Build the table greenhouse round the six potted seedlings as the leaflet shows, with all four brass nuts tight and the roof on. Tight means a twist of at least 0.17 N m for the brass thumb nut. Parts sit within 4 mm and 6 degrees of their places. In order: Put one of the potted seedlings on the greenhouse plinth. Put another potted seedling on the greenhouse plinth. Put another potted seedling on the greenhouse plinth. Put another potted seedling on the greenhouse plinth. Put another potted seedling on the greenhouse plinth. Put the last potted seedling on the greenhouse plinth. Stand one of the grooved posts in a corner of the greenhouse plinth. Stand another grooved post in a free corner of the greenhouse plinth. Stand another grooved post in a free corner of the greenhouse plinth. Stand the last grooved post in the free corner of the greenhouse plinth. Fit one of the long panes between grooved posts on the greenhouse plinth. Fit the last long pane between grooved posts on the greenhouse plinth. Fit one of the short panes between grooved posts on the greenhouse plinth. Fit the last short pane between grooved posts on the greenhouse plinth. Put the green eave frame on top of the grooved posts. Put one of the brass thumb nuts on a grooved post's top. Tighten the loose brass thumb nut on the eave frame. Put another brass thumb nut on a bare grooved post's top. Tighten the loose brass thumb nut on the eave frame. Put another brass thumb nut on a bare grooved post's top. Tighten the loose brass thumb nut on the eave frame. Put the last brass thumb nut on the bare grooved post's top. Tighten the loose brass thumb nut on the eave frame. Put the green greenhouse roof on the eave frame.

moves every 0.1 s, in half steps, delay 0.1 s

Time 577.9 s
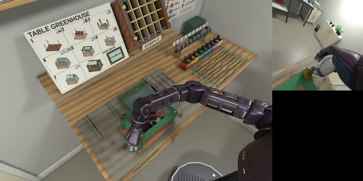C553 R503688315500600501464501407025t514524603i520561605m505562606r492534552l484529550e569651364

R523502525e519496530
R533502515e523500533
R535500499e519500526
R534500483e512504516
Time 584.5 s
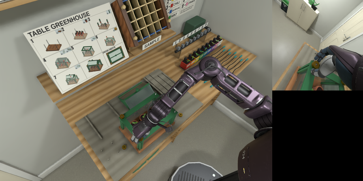C553 R509688322500600501416500445028t512519604i520560605m506560605r492534555l482533550e578625374

hold
hold
Rt501502500i500497500m500497500
R501500497499500498500t501504500i500495500m500496500
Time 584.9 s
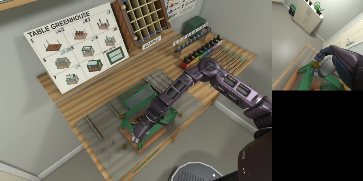C553 R509688322500600500420500440028t512519604i520560605m506560605r492534555l482533550e578626374

Rm500496500
Rt500503500i500495500m500496500
R502500496t500503500i500495500m500496500
Rt500498500i500495500m500495500
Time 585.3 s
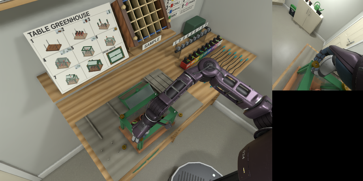C553 R509688322501600500420500440021t513522604i520555605m506556605r492534555l482533550e578627374

Rt500499500i500498500m499500500
R502500499500512500500t501512497i499495498m499495498r500500499l500500499
R502500499500534500500t503524492i498490496m499490495r500500497l501500498
R503498498503550501500m500489495
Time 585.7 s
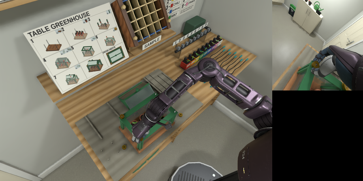C553 R509689322500600500418500442018t512522604i520552605m505554605r492534555l482533550e578626374

R501498497503556501500t503520494i498489496l501500498
R501498497500558500500t505520493i497488496m500488495r499500498l500500498
R499498498500560500500t507523491i497488495m499486494r499500498l500500498
R500498500500552500500t510527489i497487495m499485493r500500498l500500498
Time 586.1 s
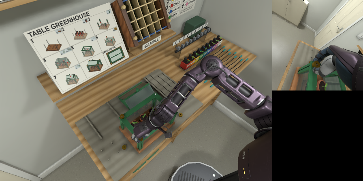C553 R509689321500600500403501475015t508525603i521550605m506554605r492534552l483533547e577620370

R500498500501538502500t512528488i497486494m498484492r500500498l500500498
R502498499500526500500t513528488m498485493r500500498
R502498499500522500500t514528488r500500498l500501498
R502498499500520500500
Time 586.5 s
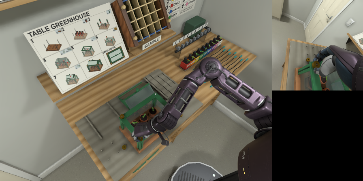C553 R509689322500600500400500503014t506525603i522550605m504554605r492534550l482533545e575619367

R502498499500520500500t515528488r500501498
R502498499500516500500
R502498499500494500500t517528487i496486494l500501499
hold
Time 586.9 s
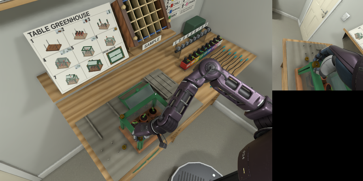C553 R509689322500600500401500515014t506525603i522550605m504553605r492535548l482534544e574619366

hold
Rt516529487i495485493r500501499
hold
Rt510517495i497491497m500492497
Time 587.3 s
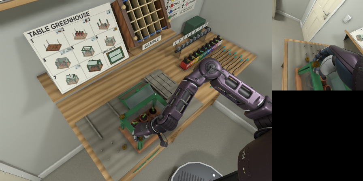C553 R509689322500600500400500509014t508525603i522550605m504553605r492535547l482535543e574619367

Rt501502500i501498500m500499500r500499501
R502496496t500498500i502501500m500502500
Rt500497500i502503500m500504500
Rt502492500i501510500m500509500r500500501l500500501
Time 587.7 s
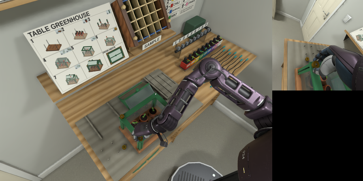C553 R509689322500600500400500510016t507524604i521552605m504554605r492535547l482535543e574619367

Rt504491500i500512499m501510500r500499503l500499503
Rt504494501i498508500m501505500
Rr500499505l501499504
Rt502498500i498502500m501501500r500500504l500500503
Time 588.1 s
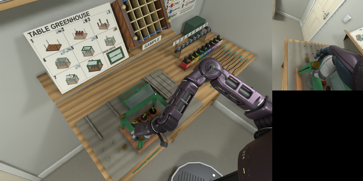C553 R509688322500600500401500510036t510515604i522563605m504564605r492534550l482534545e574619367

R502480499t501498500i499503500m501503500
R504456500t501498500r500500502l500500501
R528448518501494502500r500500502l501499502
R560460545500486500500e563470557
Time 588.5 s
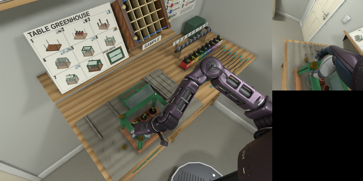C553 R509685322500600500401500510040t512513604i520566605m505566605r492534554l482534548e575617367

R584478568500482500500l500500501e586480578
R593490576500480500500
R595496575502478499500
R594498573501478497500
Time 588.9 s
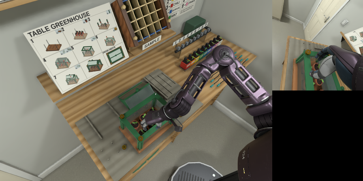C553 R523679333499600500400499499041t512512604i520566605m506566605r492534556l482533550e591613381

R594500573501478497500
R594500573501478497500e628546563
R595500575502478499500e635556551
R595500575502478499500e642566540
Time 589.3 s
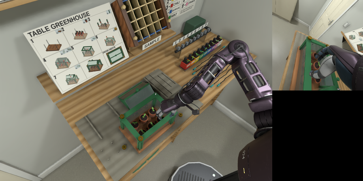C553 R542679348500600500401500484041t512512604i520566605m506566605r492534556l482533550e615619395

R594502573501478497500e639572525
R594504573501478497500
R589522569499480498500
R580544563500482500500
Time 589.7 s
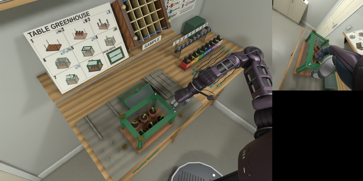C553 R560679363500600501405500470041t512512604i520566605m506566605r492534556l482533550e642633400

R562574548502486499500
R538598530502490499500
R516614514
R503616505
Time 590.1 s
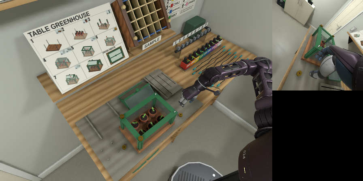C553 R573692373499600500408499460041t512512604i520566605m506566605r492534556l482533550e659645397

R500604500
R501586497
R501558497
R501536497
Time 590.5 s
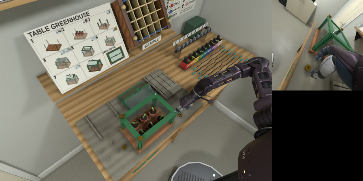C553 R574713374500600500409500460041t512512604i520566605m506566605r492534556l482533550e655645398

R499516498
hold
hold
hold
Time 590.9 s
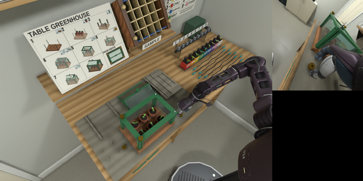C553 R574718374500600501408500460041t512512604i520566605m506566605r492534556l482533550e652644399

hold
hold
hold
R497500499
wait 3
R500498496
hold
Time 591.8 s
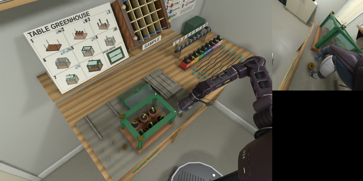C553 R574718374500600501408500460041t512512604i520566605m506566605r492534556l482533550e652644399

hold
hold
R499512498499500498500t500505500i500495500m500495500
R497522499499498498500
R496528498t500505500i500495500m500495500
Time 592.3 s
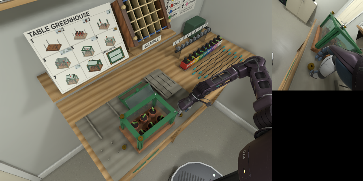C553 R574718374500600500408500460040t512513604i520565605m506565605r492534556l482533550e652644399

R498526497t500504500i500495500m500495500
R500520496t500504500i500495500m500495500
R501514497t500504500i500495500m500495500
R499508498t500504500i500495500m500495500
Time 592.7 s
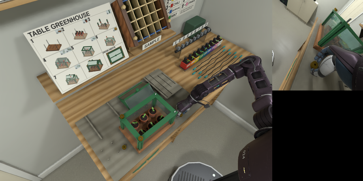C553 R573724374500600500409500459027t512519605i520558605m506558605r492534556l482533550e648644400

Rt500505500i500495500m500495500
Rt500505500i500495500m500495500
R501500497t500501500i500499500m500499500
Rt501506498i499498499m500497498r500500499
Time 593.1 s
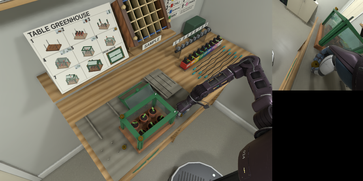C553 R573725374500600500409500459019t513522605i520554606m506554606r492534556l482533550e647644400

Rt501512496i499495498m499495497r500500498l501500498
Rt501516495i499493498m499493497r500500497
Rt501512497i499494499m499494498
Rt500509498i499496499m500495499r500500498l500500498
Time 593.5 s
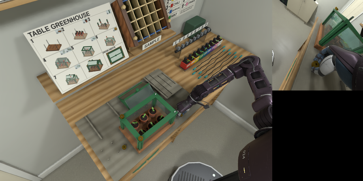C553 R574725374500600500409500459017t513524604i520553605m505554605r492534554l482533548e647645400

R499488498r500500498e511504495
R499474498m500495498r500500498l500500498e523504495
R501450497r500500498l500500498
R500426496
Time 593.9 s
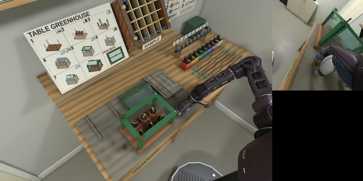C553 R573723374500600500409500459017t512523604i520553605m505554605r492533551l482533546e649645399

R498406497r500500498l500501498
R498394497t501512497i499495498m500494498r500501498
R496386493500494500500t501513496i499494498
R491386489500488500500t501514496m500493497l500501499
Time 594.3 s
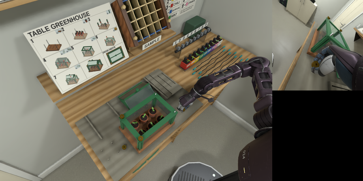C553 R573705374500600500409500459017t512523604i520553605m505554605r492534549l482534544e656644398

R476398482499474498500r499501499
R464416473499458498500
R456444464499448498500
R454470461500444500500
